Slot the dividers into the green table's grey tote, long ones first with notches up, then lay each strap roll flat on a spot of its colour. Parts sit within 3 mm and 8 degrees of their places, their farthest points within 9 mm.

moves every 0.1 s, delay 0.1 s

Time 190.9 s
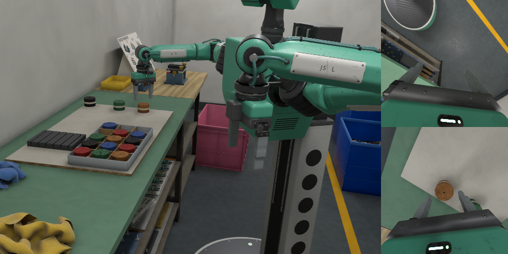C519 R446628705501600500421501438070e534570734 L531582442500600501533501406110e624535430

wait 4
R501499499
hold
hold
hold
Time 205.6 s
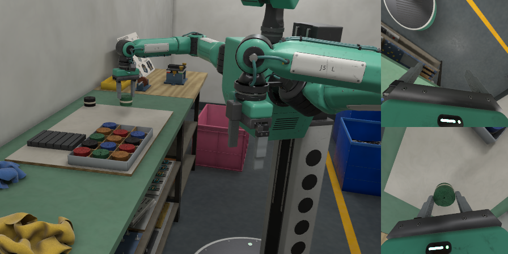C519 R433620671499600501421500438056e505563728 L531582442500600501533501406110e624535430

R523499447
R523500447
R522500448500501500500e470495486 Le499502499
R522499448
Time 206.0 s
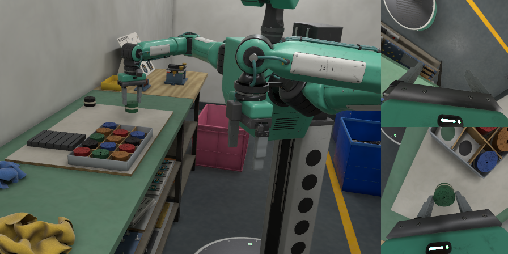C519 R442620649499600500421500439056e495562724 L531582442500600501533501406110e624535430

R523498447
R524500448
R520502455
R517504463
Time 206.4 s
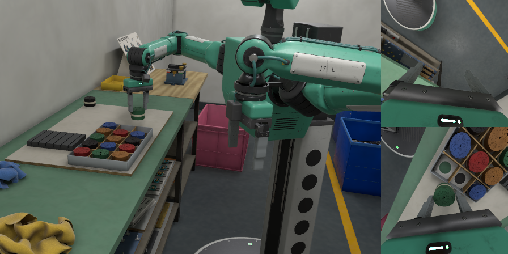C519 R452620627499600501421500439056e479561713 L531582442500600501533501406110e624535430

R511505476
R506505487499500500500
R503504496e496499496
Re499498499
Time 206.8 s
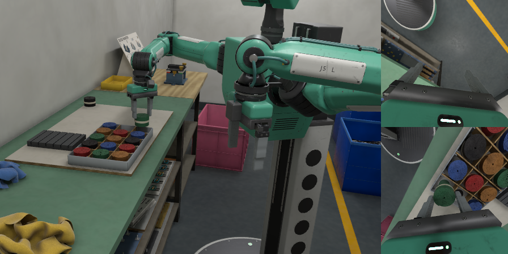C519 R456622617499600500421500439056e474561709 L531582441500600501533501406110e624535430

hold
hold
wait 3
R500499501
hold
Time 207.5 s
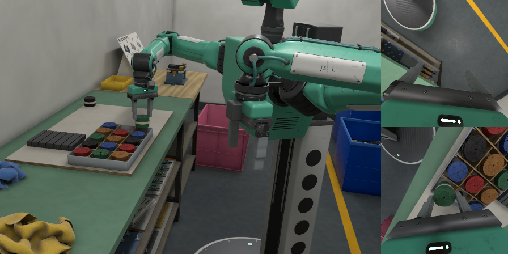C519 R456622617499600500421499439056e474560709 L531582442500600501533501406110e624535430

hold
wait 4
R502504501
R502508500
R502513500
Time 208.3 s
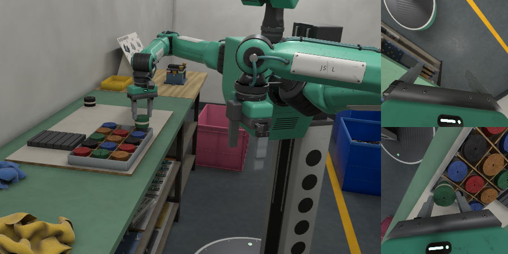C519 R456624618500600500421500439056e474561709 L531582442500600501533501406110e624535430

R501517500
R501518501
R501516501
R500511501
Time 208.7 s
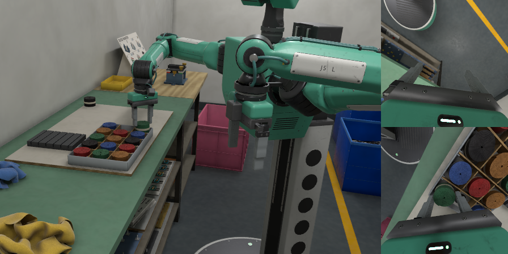C519 R456631617500600500421500439056e473564708 L531582442500600501533501406110e624535430

R501508501
R501504500
R501502500
hold
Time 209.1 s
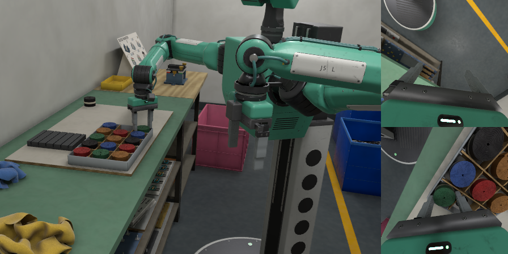C519 R456634617499600500421499439056e473564708 L531582442500600501533501406110e624535430

R501501501500500500514
hold
hold
hold
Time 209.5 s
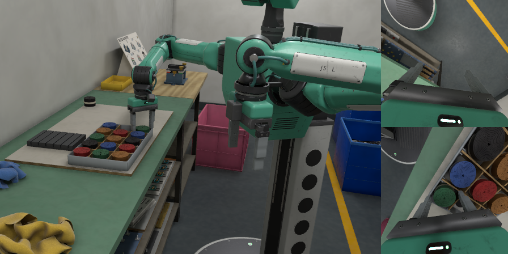C519 R456635617499600500421500439070e473565708 L531582442500600501533501406110e624535430

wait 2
R500492501
R498484503
R490480515
R480480528
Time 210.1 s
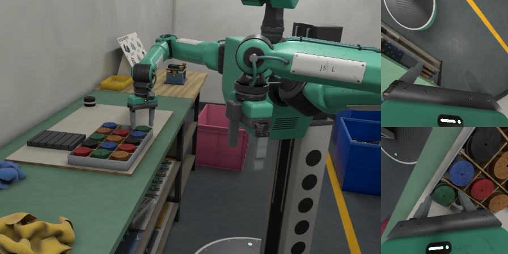C519 R456630618499600500421500439070e475563710 L531582441500600501533501406110e624535430

R472486539500501499500
R468495544
R467499545500501500500
R466499545
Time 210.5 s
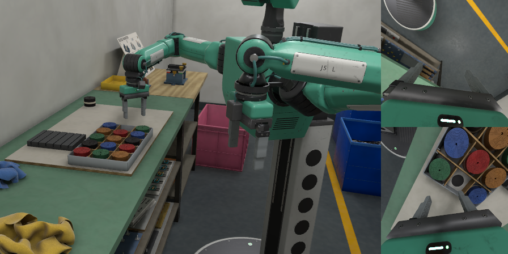C519 R443626635501600500420501440070e486563718 L532582442500600501533501406110e624535430

R467499545
R468500545
R467500545500501500500
R467499545
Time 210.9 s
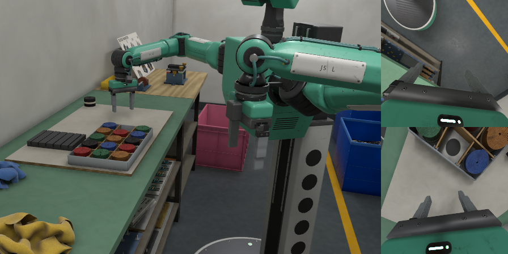C519 R428626654501600500420501440070e492563722 L531582442500600501533501406110e624535430

R467499545e501496500 Le499502499
R467499545501501501500
R466498544
R467500544
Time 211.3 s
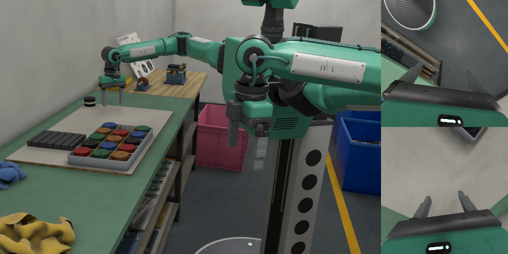C519 R413626673501600500419501442070e491562722 L531582442500600501533501406110e624535430

R467500545
R467499545
R466498544501501500500
R467499544
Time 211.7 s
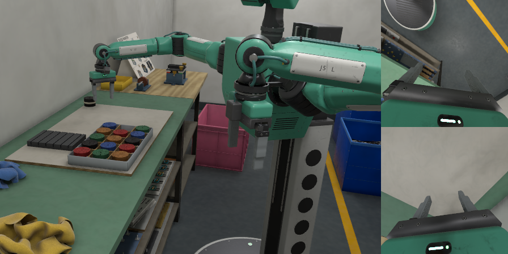C519 R398626692501600500419501442070e486562718 L531582442500600501533501406110e624535430

R467500543501501501500e475498483
R467500543e472499480
R471500538e471501477
R477503530e473504477
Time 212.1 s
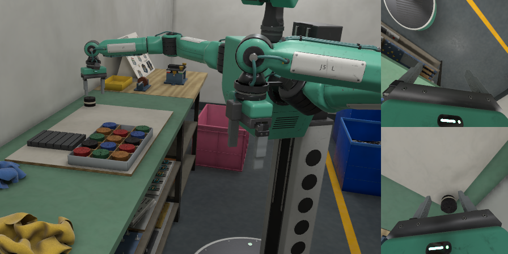C519 R384626710501600500418501443070e475562710 L531582442500600501533501406110e624535430

R485504520e479503482
R492506510
hold
R500501500
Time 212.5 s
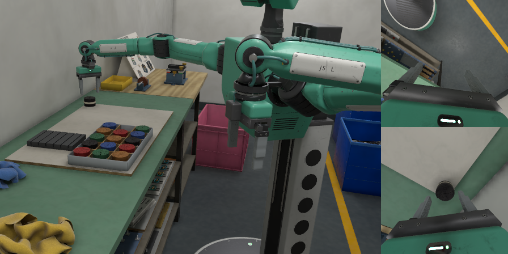C519 R378629718501600501418501443070e469564704 L531582442500600501533501406110e624535430

hold
hold
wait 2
R501498499
R501498498
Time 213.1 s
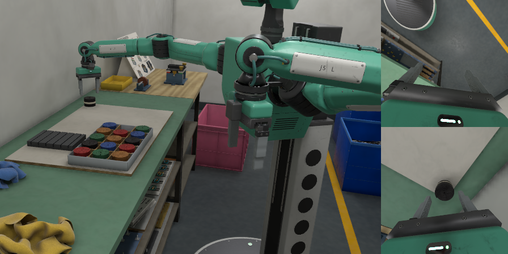C519 R378629718501600501418501443070e469564704 L531582442500600501533501406110e624535430

hold
hold
hold
R501503500
R501507500
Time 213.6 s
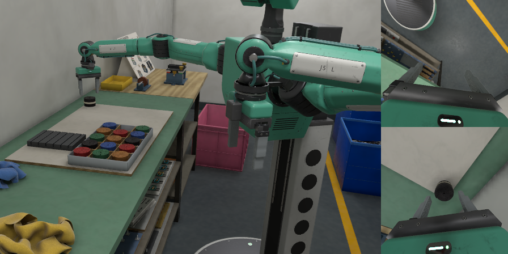C519 R378629717501600501418501443070e469564704 L531582442500600501533501406110e624535430

R501510499
R500511499
R501509500
R501507500
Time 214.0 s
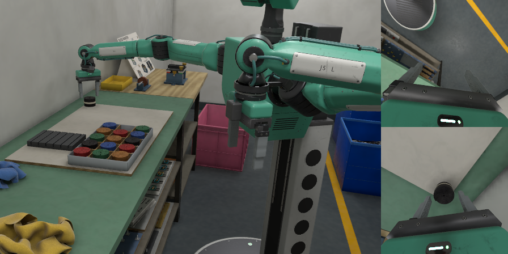C519 R378634717501600501418501443070e469566704 L531582442500600501533501406110e624535430

R501503500
hold
R501499500
R501499500500500500460
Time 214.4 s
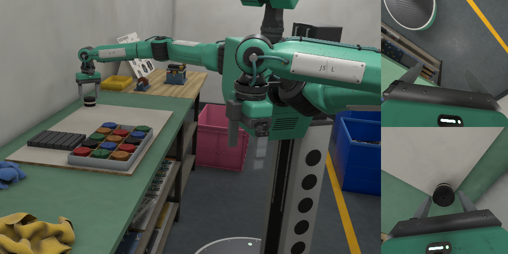C519 R378635717501600501418501443070e468566704 L531582442500600501533501406110e624535430

R501499500500500500460
R501499500500500500460
R501499500500500501490
R501499500500500501490
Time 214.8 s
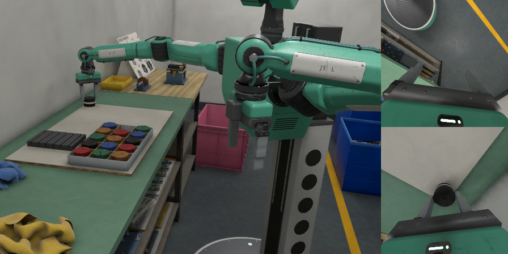C519 R378635717501600501418501443056e468566704 L531582442500600501533501406110e624535430

R501499500500500500490
hold
hold
hold
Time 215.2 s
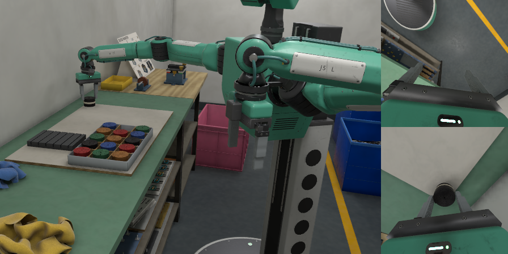C519 R377635717501600501418501443056e468566703 L531582442500600501533501406110e624535430

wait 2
R501492500
R502483499
R504470495
R508461489
